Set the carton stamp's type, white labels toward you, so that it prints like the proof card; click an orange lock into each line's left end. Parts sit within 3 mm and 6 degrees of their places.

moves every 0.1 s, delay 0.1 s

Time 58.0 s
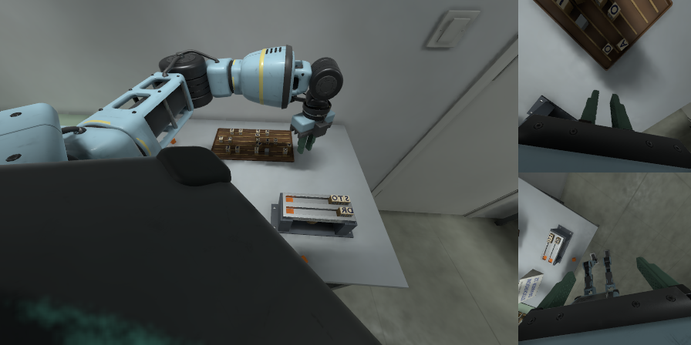C552 R578520244500600500565500424110e604501181 L535594352500600499583501556022e458541351 E550551

L493510535501452499500
L493513534500457499500e497503500
L494515528500469500500
L497514518501483500500
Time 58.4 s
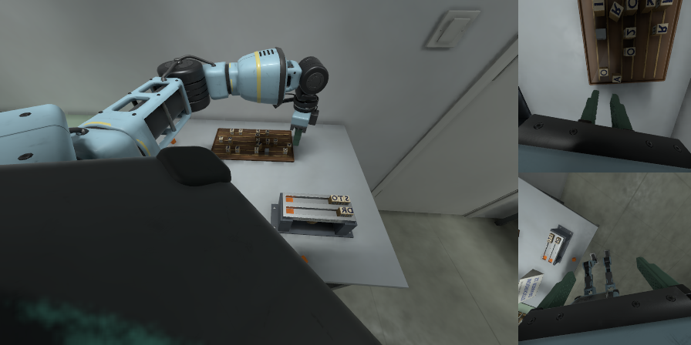C552 R578520244500600500565500424110e604501181 L532599367500600500526500597022e456543351 E550551

L498512509501494500500
L499509504
L500505501
hold
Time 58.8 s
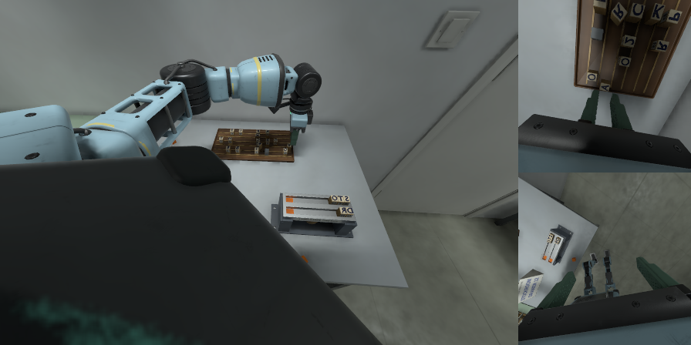C552 R578521244500600500565500424110e604501181 L531604373500600500510500599022e456545351 E550551

hold
L500500500
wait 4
L497507499500500500504
L495513498500501500500
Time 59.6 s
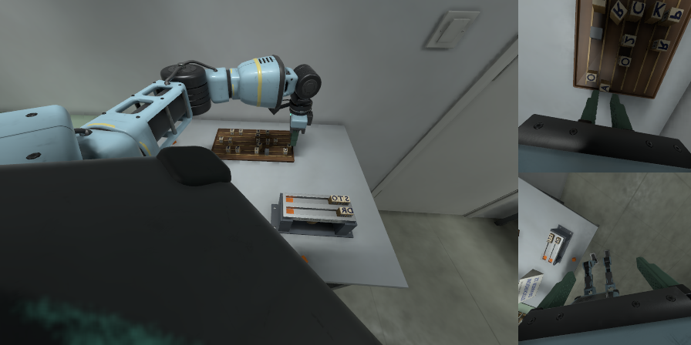C552 R578521244500600500565500424110e604501181 L531605373500600500511500599022e456545351 E550551

L496517498
L499515499
L500509500
hold
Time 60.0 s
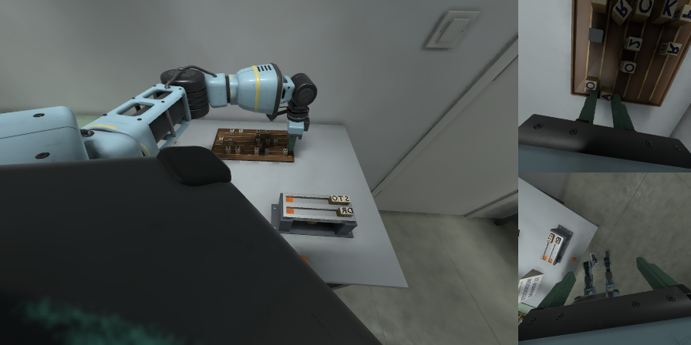C552 R578521244500600500565500424110e604501181 L529611372500600500512500599026e455548350 E550551

L500500500
hold
L500500500500500500474
hold
hold
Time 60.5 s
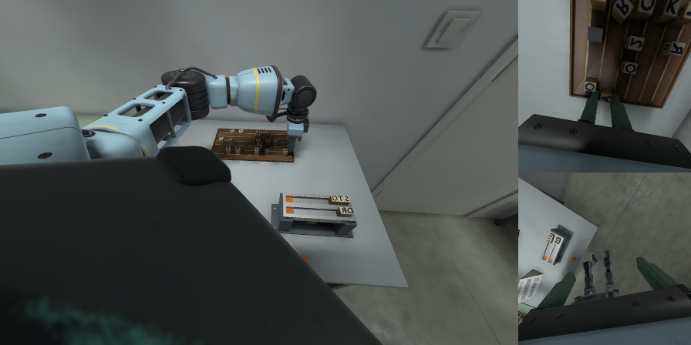C552 R578521244500600500565500424110e604501181 L529612372500600500512500599017e455548350 E550551

hold
L500499500
L500494500
L501486499
L501477497500501500500
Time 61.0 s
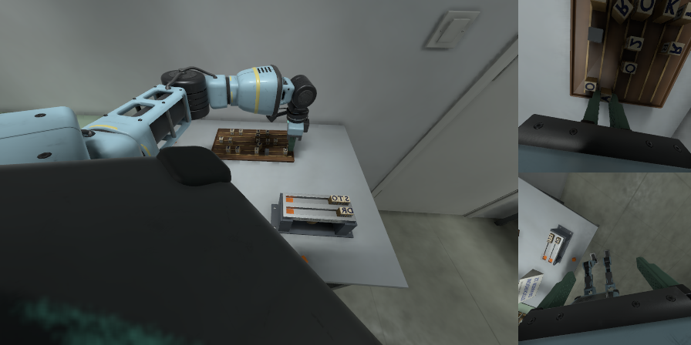C552 R578521244500600500565500424110e604501181 L529611372500600500512500599017e455548350 E550551

L501471493500505500500e500486502
L503472481499519500500e498487501
L505477468499534501500e501488501
L507482462500543501500
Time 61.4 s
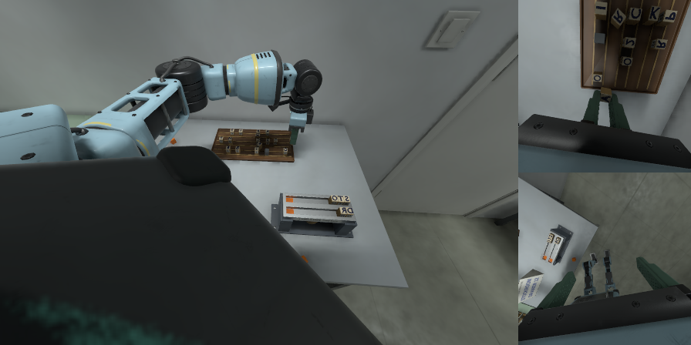C552 R578521244500600500565500424110e604501181 L530600368501600500524500597017e454543351 E550551

L507486460500548500500
L507488460499550500500
L507490461499549500500
L507490461500549500500e509494499
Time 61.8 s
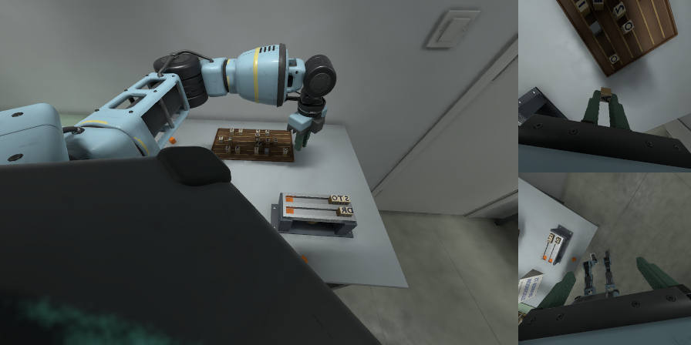C552 R578520244500600500565500424110e604501181 L533593351500600500581500559017e456541351 E550551

L507489461500550500500e513493498
L507489461500550501500e514494498
L507491461499550501500e518496497
L507491461499550501500e517496497
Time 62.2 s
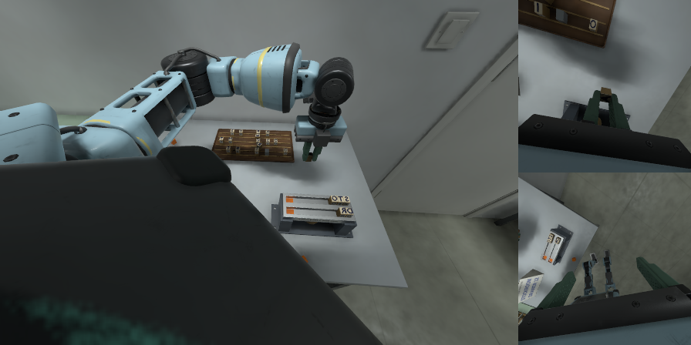C552 R578521244500600500565500424110e604501181 L537588334500600500599500489017e461539350 E550551

L507490461500549500500e519496496
L507491460500550500500e521496495
L508492460500550500500e523497494
L508492460499550500500e525497492
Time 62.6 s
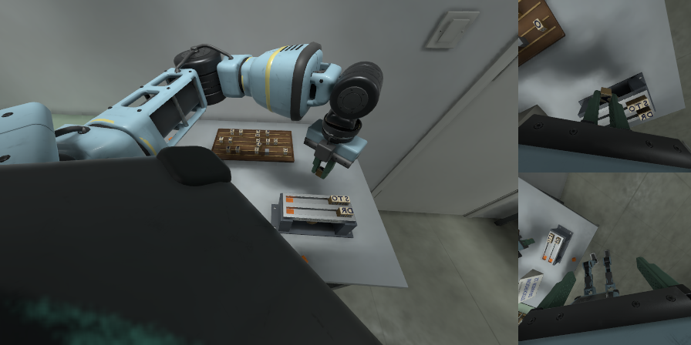C552 R578521244500600500565500424110e604501181 L540584317500600500566500425017e469537349 E550551

L507495460499548501500e526499491
L507503464500537500500e525501490
L506511469500524500500
L503515482500511500500
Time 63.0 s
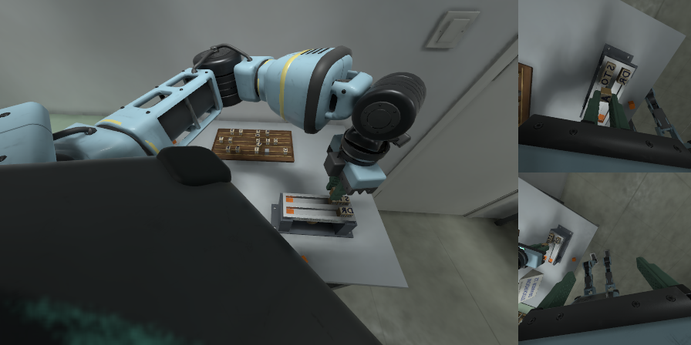C552 R578521244500600500565500424110e604501181 L543583300500600500504500400017e480536345 E550551

L501515493
L500512499
L500508500
hold
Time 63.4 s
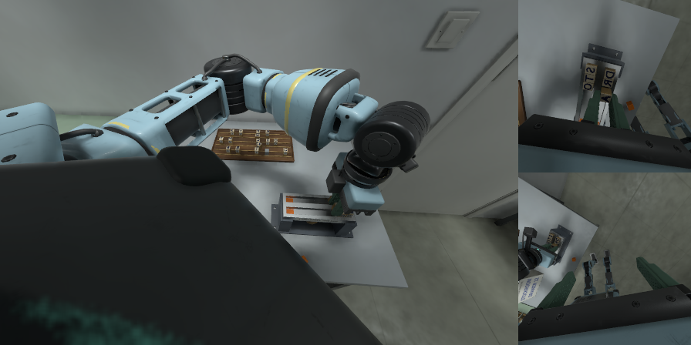C552 R578521244500600500565500424110e604501181 L544589295500600500494500400017e484540343 E550551

L500501501
hold
hold
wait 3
L500500500500501500500
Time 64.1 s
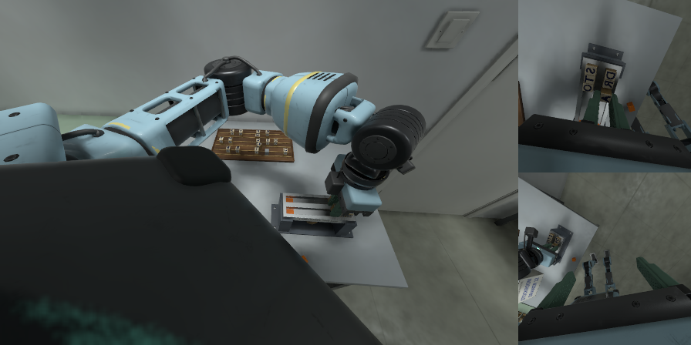C552 R578521244500600500565500424110e604501181 L544590295500600500495500400017e483540343 E550551

L500501500
L500503500
L500504500
L501505500
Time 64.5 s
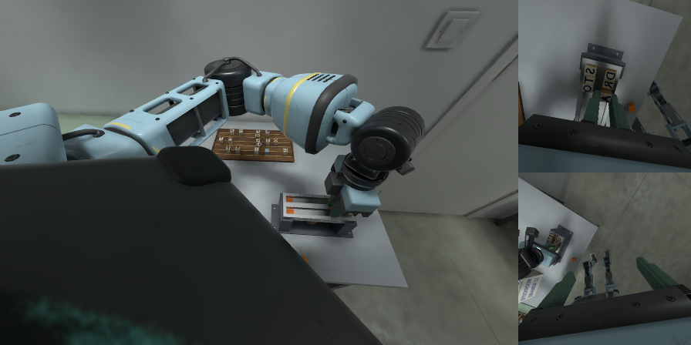C552 R578521244500600500565500424110e604501181 L544591295500600500494500400017e483541343 E550551

L501505500
L502505499
L502506500
L502504500
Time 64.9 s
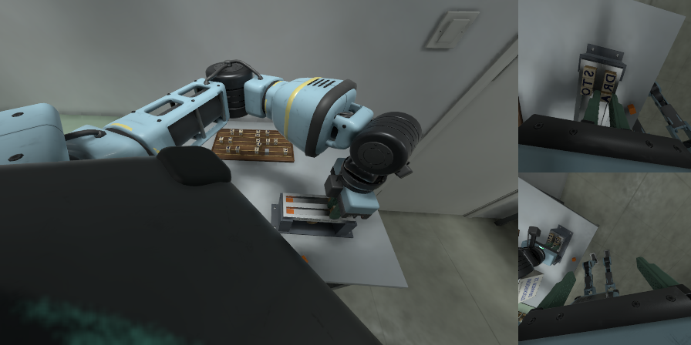C552 R578521244500600500565500424110e604501181 L544593295500600500494500400017e484542343 E550551

hold
hold
hold
L500500500500500500510
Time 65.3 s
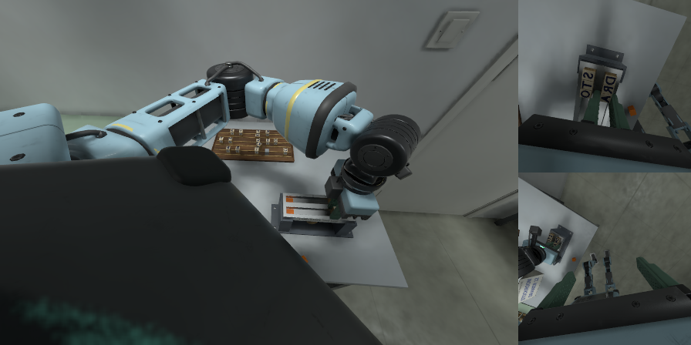C552 R578521244500600500565500424110e604501181 L545593295500600500494500400017e484542343 E550551

L500500500500500500505
hold
hold
L500497500
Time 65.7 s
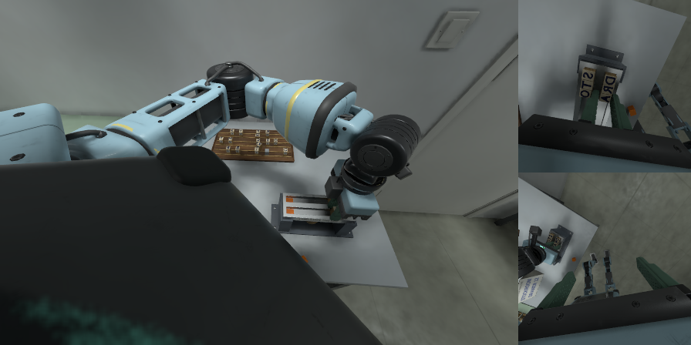C552 R578521244500600500565500424110e604501181 L545593295500600500494500400022e484542343 E550551

L500490500
L498484503500501500500
L494479510500502500500
L487483523500508500500
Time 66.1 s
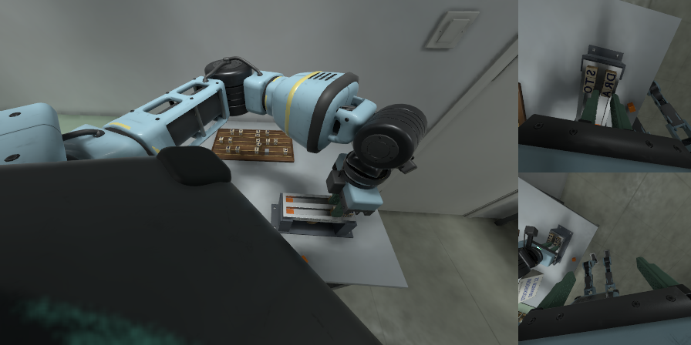C552 R578521244500600500565500424110e604501181 L544589296500600500493500400022e483541343 E550551

L479494538499517500500
L472503550499525500500e450500516
L468508555500531500500e444501514
L467509557500533500500e444502510
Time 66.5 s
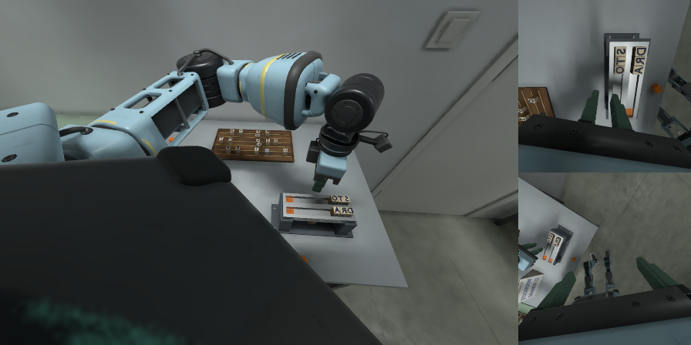C552 R578521244500600500565500424110e604501181 L535586314500600500465500406022e469539349 E550551

L467510557500534500500
L467510557500534500500
L468510557501534500500
L468510557501534500500
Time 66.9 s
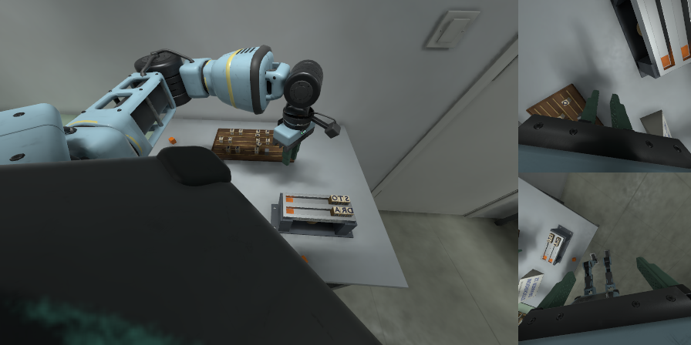C552 R578520244500600500565500424110e604501181 L520591339500600499425500434022e446540351 E550551

L468511557501534500500e468498496
L468511557500534500500
L469510556500533500500
L472512550501527500500
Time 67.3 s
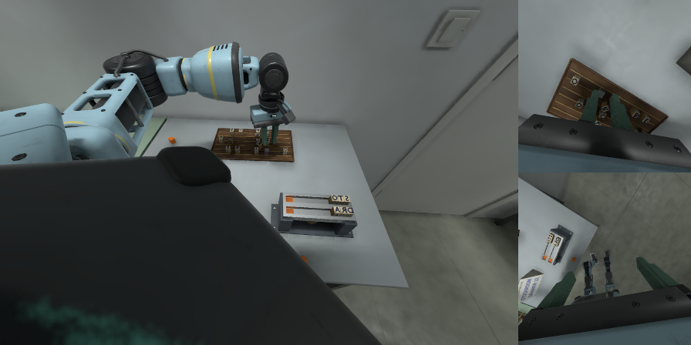C552 R578520244500600500565500424110e604501181 L506595363500600499402500478022e430540350 E550551

L478514539501519500500
L485514527501512500500
L492513516
L496511508500502500500
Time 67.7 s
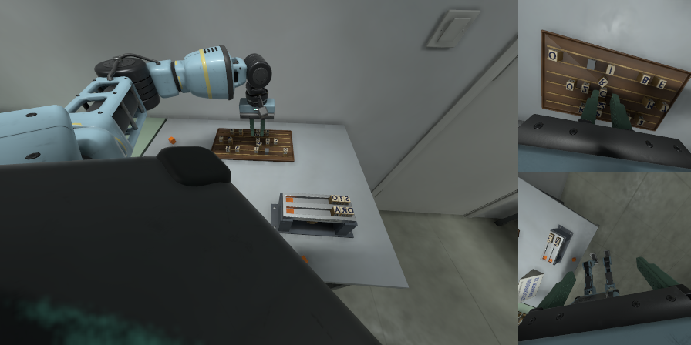C552 R578520244500600500565500424110e604501181 L497601379500600500400500503022e426542348 E550551

L498508503
L500505500
hold
hold
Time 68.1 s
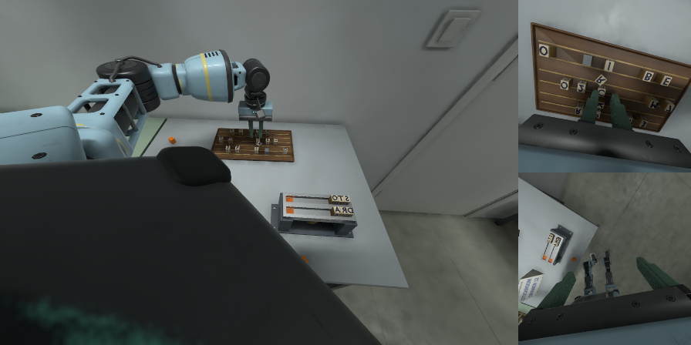C552 R578520244500600500565500424110e604501181 L496604380500600499400500504022e426543348 E550551

L500500500
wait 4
L503507500
L506514500
L505518500
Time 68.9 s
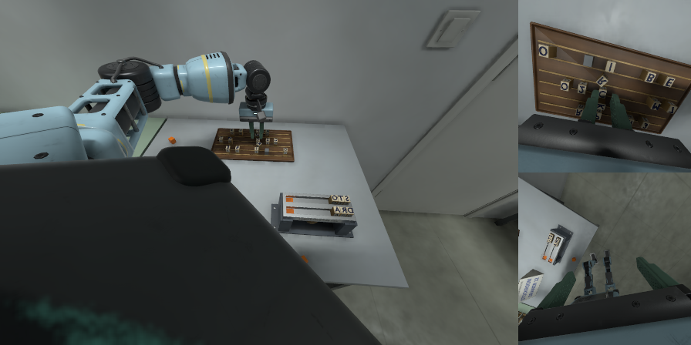C552 R578520244500600500565500424110e604501181 L497606380500600500400500504022e426543348 E550551

L502517501e503502500
L500510500
L500503500
hold
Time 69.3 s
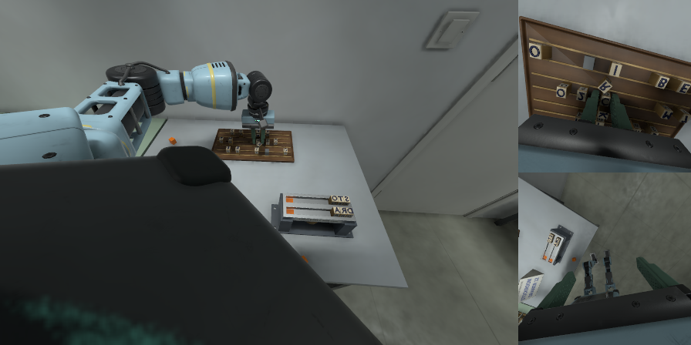C552 R578521244500600500565500424110e604501181 L498612380500600500400500504022e428545349 E550551

hold
L500500500501500500478
hold
hold
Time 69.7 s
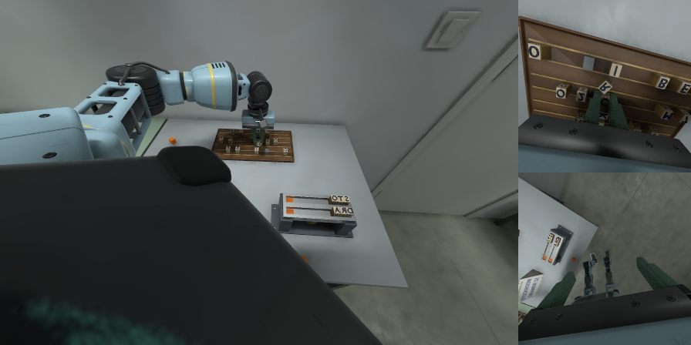C552 R578521244500600500565500424110e604501181 L498612380500600500400500504014e428545349 E550551

L500500500
L500499500
L500494500
L500486500
L501477498
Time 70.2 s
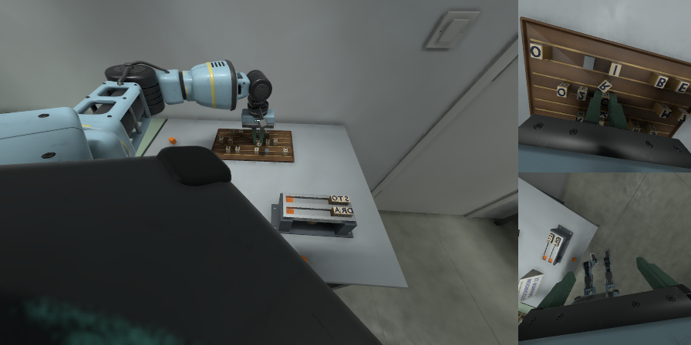C552 R578521244500600500565500424110e604501181 L498610380500600500400500504014e428545349 E550551

L504472494
L511472479
L519475463
L526480451e512495503
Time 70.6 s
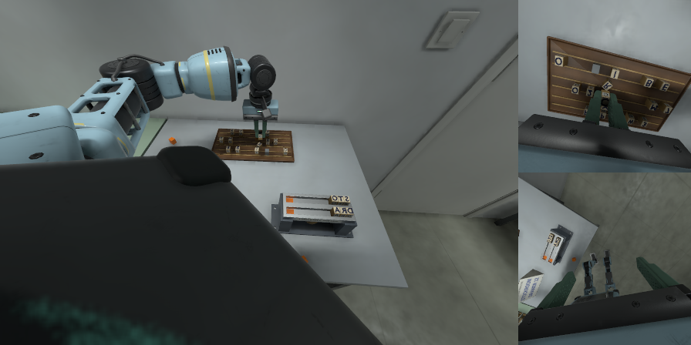C552 R578521244500600500565500424110e604501181 L501599374500600501400500504014e427542349 E550551

L530484445499501501500e519495504
L531486442e526495505
L531486442e529496505
L530487443e533497504
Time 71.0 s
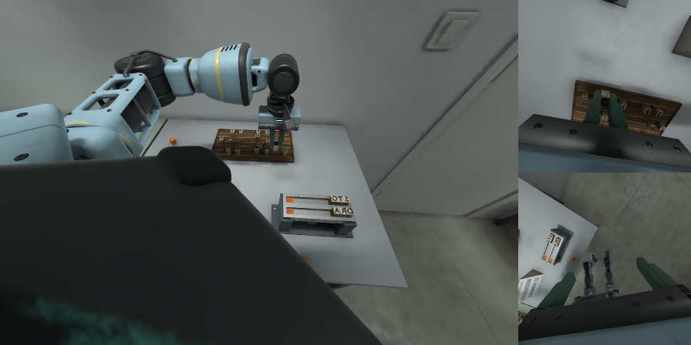C552 R578521244500600500565500424110e604501181 L514592350500600500400500505014e435540350 E550551

L530486443500501500500
L530486443
L531486443
L530487446e550493493
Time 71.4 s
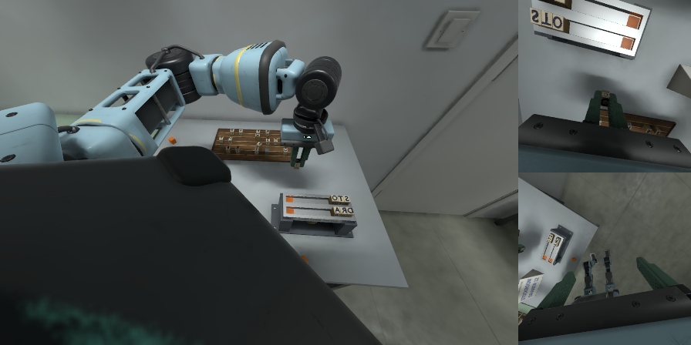C552 R578520244500600500565500424110e604501181 L527585325500600501400499506014e452538351 E550551

L527491449e546491491
L521500461499501499500e537498490
L514510473
L507515487
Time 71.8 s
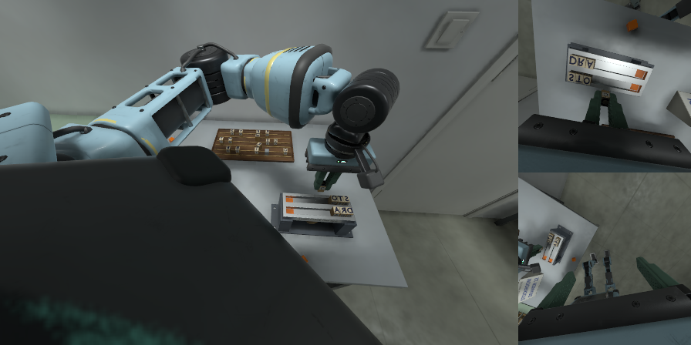C552 R578521244500600500565500424110e604501181 L538583306500600500400500507014e472536348 E550551

L502515496500500500500
L500512500
L500507501
L500503501
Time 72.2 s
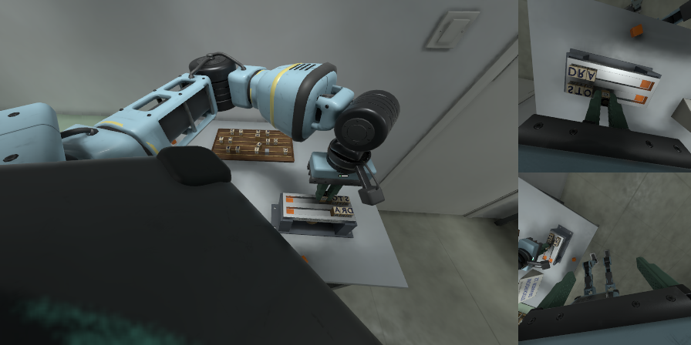C552 R578521244500600500565500424110e604501181 L539589304500600500400500507014e475540347 E550551

hold
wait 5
L500501499
L500502499
L500503499
